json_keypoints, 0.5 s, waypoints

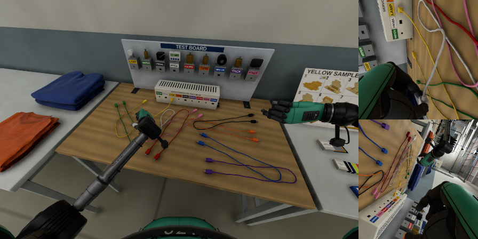R 484 -360 230, 88 30 -38, -34 94 -6, 25, tips 15 19 125, 15 75 126, 6 43 74, -10 40 66, -21 39 59. L 523 205 93, 22 76 -61, -94 33 7, 2, tips 16 -35 124, 16 -60 125, 6 -45 63, -10 -43 56, -22 -42 51. Base. Head 0 43. Camera 108 0 569, 69 0 -73, 0 -100 0
{"right": {"points": [379.0, -395.8, 275.7, 492.0, -381.2, 231.9, 476.5, -339.1, 229.0], "thumb": [15.2, 19.1, 124.6], "index": [15.2, 75.0, 125.7], "middle": [5.9, 43.2, 74.4], "ring": [-9.8, 40.4, 66.3], "little": [-21.4, 38.6, 59.3]}, "left": {"points": [497.2, 113.7, 166.6, 512.9, 208.7, 94.1, 533.5, 201.6, 92.6], "thumb": [16.2, -35.3, 123.6], "index": [15.7, -59.6, 124.9], "middle": [6.5, -44.7, 63.1], "ring": [-10.2, -43.1, 55.8], "little": [-21.7, -41.7, 51.0]}, "base": [0.0, 0.0, 0.000], "head": [0.000, 0.752]}

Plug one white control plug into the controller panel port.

{"right": {"points": [379.1, -395.8, 275.6, 492.2, -381.4, 231.9, 476.6, -339.0, 229.0], "thumb": [15.2, 19.0, 124.6], "index": [15.3, 75.0, 125.3], "middle": [5.8, 43.3, 73.7], "ring": [-9.8, 40.4, 66.4], "little": [-21.2, 38.6, 59.4]}, "left": {"points": [490.7, 107.2, 169.0, 541.1, 188.5, 95.8, 556.2, 175.4, 94.4], "thumb": [20.0, -67.3, 108.2], "index": [22.6, -26.7, 107.0], "middle": [6.4, -44.9, 63.2], "ring": [-10.4, -43.1, 55.8], "little": [-21.1, -40.8, 51.7]}, "base": [-0.1, -0.1, 0.000]}
